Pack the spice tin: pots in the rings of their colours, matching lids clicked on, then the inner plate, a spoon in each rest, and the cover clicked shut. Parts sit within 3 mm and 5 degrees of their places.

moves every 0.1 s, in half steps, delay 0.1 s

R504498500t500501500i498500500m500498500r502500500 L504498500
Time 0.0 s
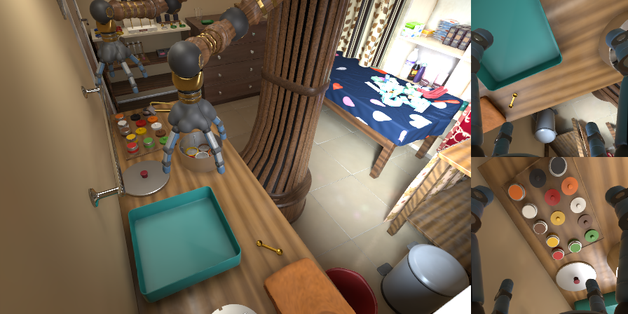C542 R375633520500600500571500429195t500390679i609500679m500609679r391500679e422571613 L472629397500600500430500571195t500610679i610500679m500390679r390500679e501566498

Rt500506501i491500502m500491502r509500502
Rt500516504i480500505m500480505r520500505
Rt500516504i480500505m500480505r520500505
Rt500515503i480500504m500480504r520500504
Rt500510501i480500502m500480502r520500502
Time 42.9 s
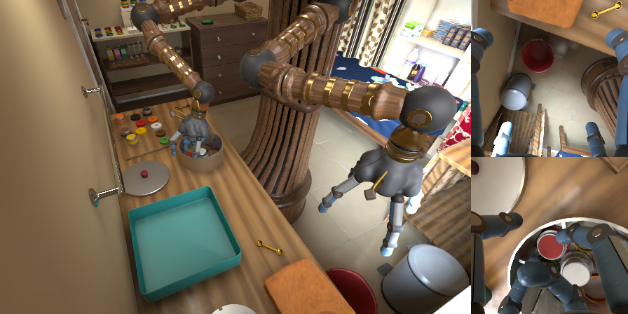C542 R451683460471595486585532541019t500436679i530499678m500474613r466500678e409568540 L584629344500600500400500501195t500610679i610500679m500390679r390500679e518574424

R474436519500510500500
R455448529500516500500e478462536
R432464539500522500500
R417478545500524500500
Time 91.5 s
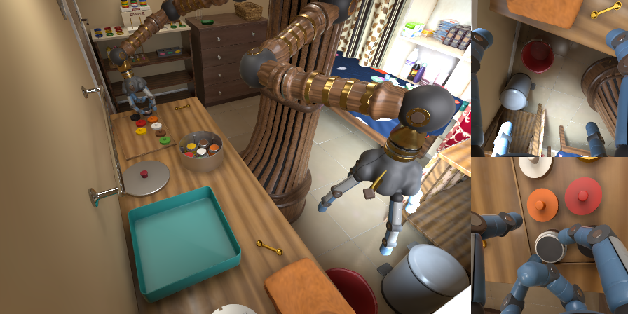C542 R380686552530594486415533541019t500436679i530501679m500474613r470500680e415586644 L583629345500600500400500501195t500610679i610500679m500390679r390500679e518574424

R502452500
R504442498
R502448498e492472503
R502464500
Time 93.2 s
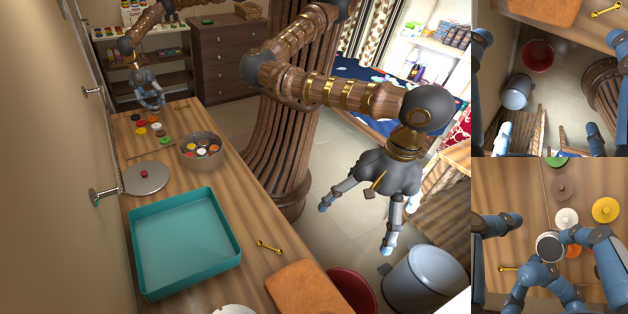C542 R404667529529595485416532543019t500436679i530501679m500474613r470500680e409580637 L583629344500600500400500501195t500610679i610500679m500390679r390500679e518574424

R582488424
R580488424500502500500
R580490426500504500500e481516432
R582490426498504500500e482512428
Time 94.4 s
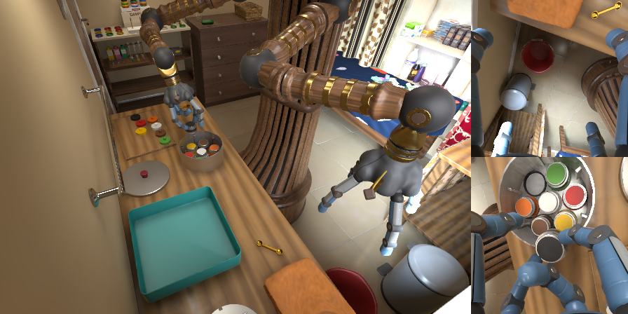C542 R454662480527595484419532549019t500436679i530501679m500474613r470500680e401587590 L584629344500600500400500501195t500610679i610500679m500390679r390500679e518574424

R580494428498502500500e517512399
R573500433498504500500e522516408
R562508444e524518424
R540516464e519518452
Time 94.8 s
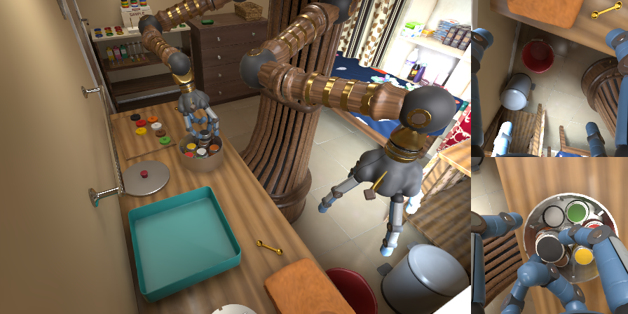C542 R473662462527595483421532552019t500436679i530501679m500474613r470500680e406591565 L584630344500600500400500501195t500610679i610500679m500390679r390500679e518574424

R520522482e515516473
R506514497
R502502502
hold
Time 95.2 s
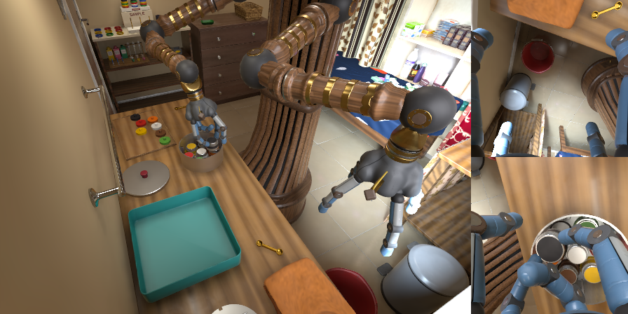C542 R477665458527595482421532552019t500436679i530501679m500474613r470500680e407593562 L584629344500600500400500501195t500610679i610500679m500390679r390500679e518574424

hold
hold
hold
R498500504
R497500506
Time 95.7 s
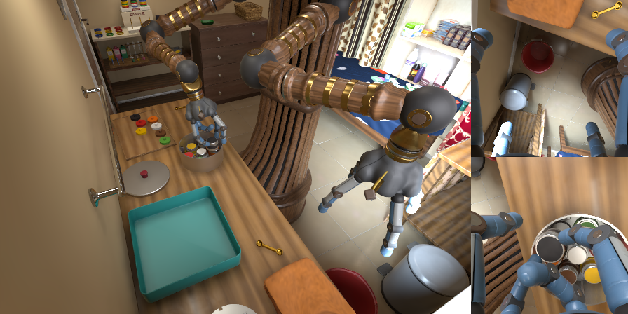C542 R477665458527595482421532552019t500436679i530501679m500474613r470500680e407593562 L584630344500600500400500501195t500610679i610500679m500390679r390500679e518574424

hold
hold
hold
R502512502500502500500
R502530502
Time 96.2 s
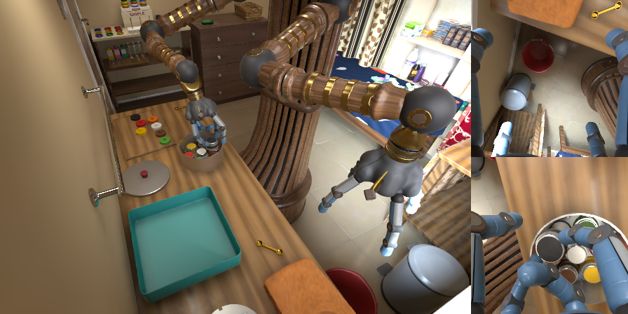C542 R477666458527595482421533552019t500436679i530501679m500474613r470500680e407593562 L584629344500600500400500501195t500610679i610500679m500390679r390500679e518574424

R502546504
R500556504e512524501
R500560502e512524499
R500558502e514528499
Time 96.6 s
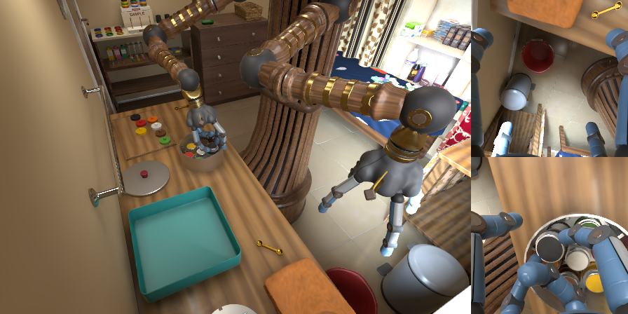C542 R477677458527595482421532552019t500436679i530501679m500474613r470500680e410599563 L584629344500600500400500501195t500610679i610500679m500390679r390500679e518574424

R500546502e512524499
R500530504e508516499
R500522504e506512499
R502516502
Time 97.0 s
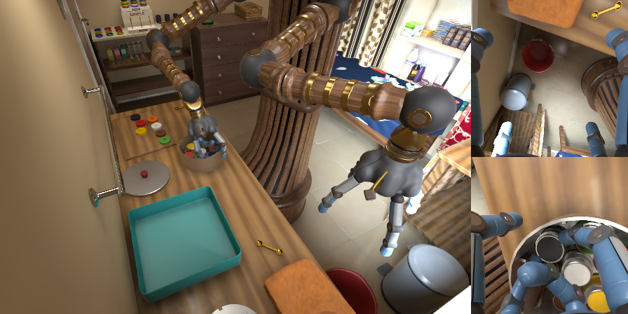C542 R477686458527595482421532552019t500436679i530501679m500474613r470500680e412603563 L584630344500600500400500501195t500610679i610500679m500390679r390500679e518574424

R502508502
hold
hold
Ri503500500r497500500
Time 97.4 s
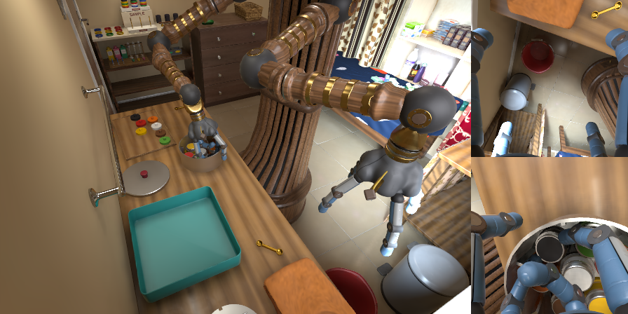C542 R477688458527595482421533552019t500436679i530501679m500474613r470500680e412604563 L584629344500600500400500501195t500610679i610500679m500390679r390500679e518574424

Ri506500500r494500500
Ri507500500r493500500
Ri504500500r496500500
Ri500499500r499500500
Ri498500500r502500500
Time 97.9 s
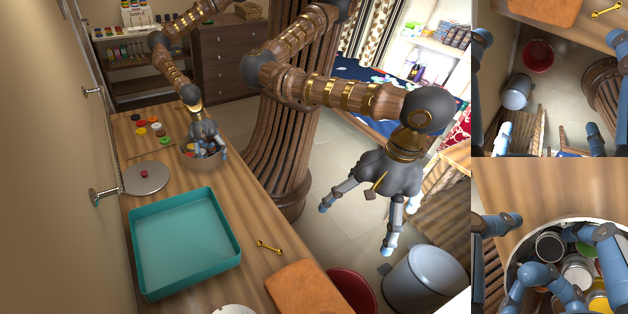C542 R477688458527595482421532552019t500436679i535501679m500474613r465500680e412604563 L584629344500600500400500501195t500610679i610500679m500390679r390500679e518574424

Rr504500500
Ri498500500r505500500
Rr502500500
Ri500499500r499500499
Rr497500499
hold
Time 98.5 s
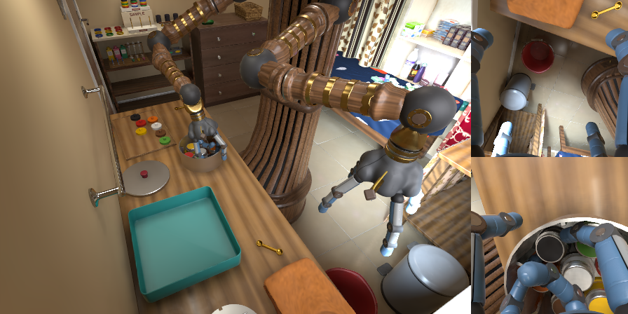C542 R477688458527595482421532552019t500436679i534500679m500474613r468500679e412604563 L584629344500600500400500501195t500610679i610500679m500390679r390500679e518574424

R500496502
R500482502r499500500
R500464504r499500500
R497446506e488474497
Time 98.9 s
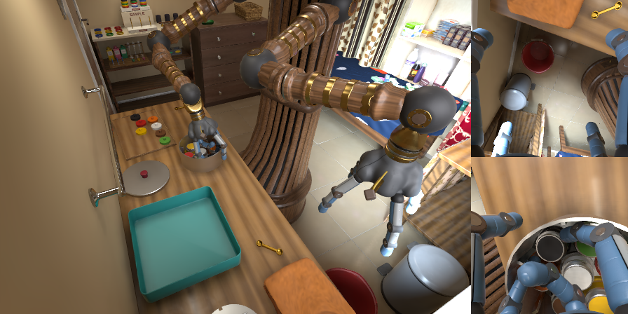C542 R477686458527595482421532552019t500436679i534500679m500474613r466500679e411602564 L584629344500600500400500501195t500610679i610500679m500390679r390500679e518574424

R491438509e484466498
R478446522502500502500e481466512
R462458534504500502500e479470528
R443470548504498502500e477472548
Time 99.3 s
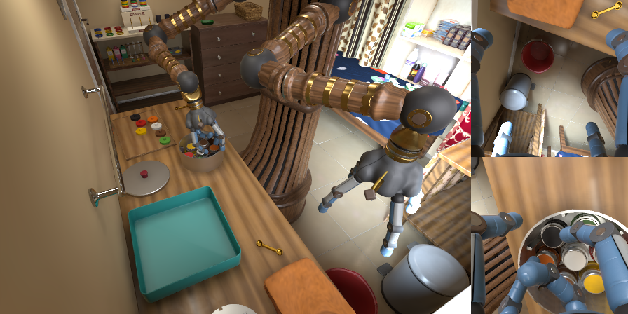C542 R473674461526595482421531553019t500436679i534500679m500474613r465500679e407595567 L584630344500600500400500501195t500610679i610500679m500390679r390500679e518574424

R429480561504498504500e475472564
R422488568504498504500e478474572
R420494568504498504500e482476573
R420498568504498504500e486478571
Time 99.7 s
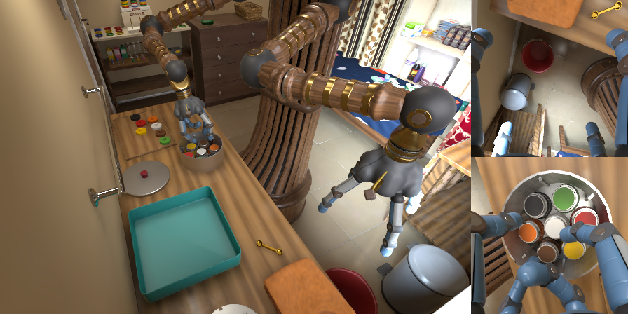C542 R457670474523596484419528552019t500436679i534500679m500474613r465500679e402589584 L584629344500600500400500501195t500610679i610500679m500390679r390500679e518574424

R422500568504498504500e491478569
R422500568504498504500e493476566
R422500568506498505500e495476564
R420502568e500480560
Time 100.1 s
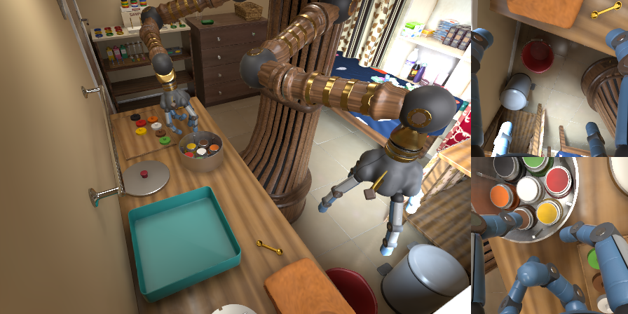C542 R440670489520597487418524551019t500436679i534500679m500474613r465500679e400584601 L584629344500600500400500501195t500610679i610500679m500390679r390500679e518574424

R421502566504498504500e502480561
R423504566504498504500e502478555
R423504566504498504500e503476549
R423508566504498504500e505480547
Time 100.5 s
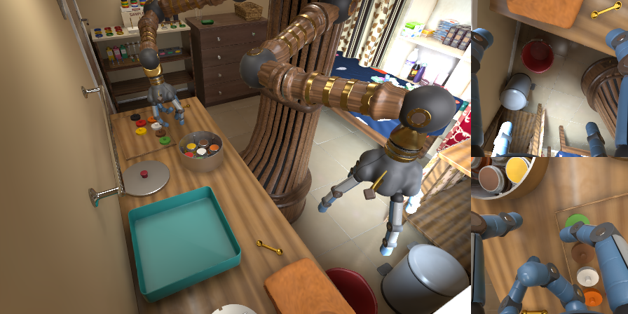C542 R422671504518598489416521551019t500436679i534500679m500474613r465500679e401579615 L584629344500600500400500501195t500610679i610500679m500390679r390500679e518574424

R423510566503500506500
R427516563503500506500
R434524557504498504500e507496527
R451536543504498504500
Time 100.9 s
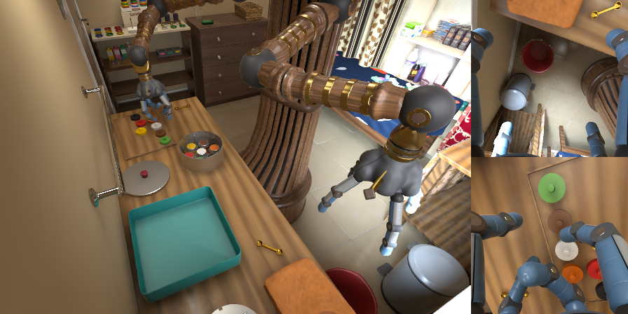C542 R405675518514599491415517550019t500436679i534500679m500474613r465500679e404577626 L583629345500600500400500501195t500610679i610500679m500390679r390500679e518574424

R469542529504500504500
R486542515
R495534506
R502518502
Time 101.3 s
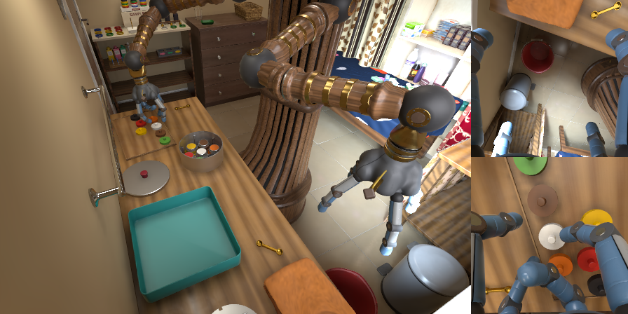C542 R399684524513599493415515550019t500436679i534500679m500474613r465500679e405581627 L583629344500600500400500501195t500610679i610500679m500390679r390500679e518574424

R502504500
hold
hold
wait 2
R504498500
